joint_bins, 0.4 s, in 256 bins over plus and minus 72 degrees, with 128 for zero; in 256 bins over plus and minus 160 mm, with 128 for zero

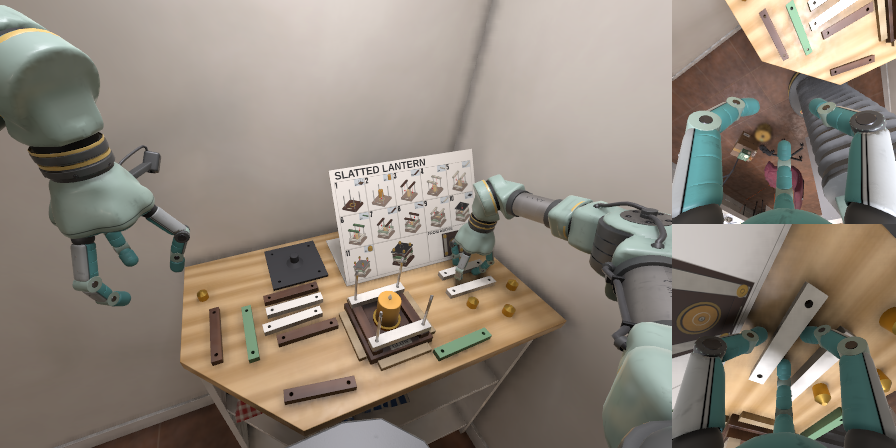R joints 77 62 -94 62 -113 87 -25, 502 -560 15, 0 0 -100, -100 2 0, 43, tips 0 -30 146, 25 15 147, -25 15 146. L joints 114 29 -91 103 -107 118 -55, 451 108 316, 0 0 -100, 0 -100 0, 63, tips 0 40 147, 35 -20 147, -34 -20 147. Torso joints 375. Base. Camera 107 -33 603, 74 -29 -61, -36 -93 0

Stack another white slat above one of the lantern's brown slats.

128 128 128 128 128 128 128 24 128 134 126 121 124 125 134 124 126 128 128 128 128 128 128 128 114 128 128 128 128 128 128 128 128 128 128 128 128 128
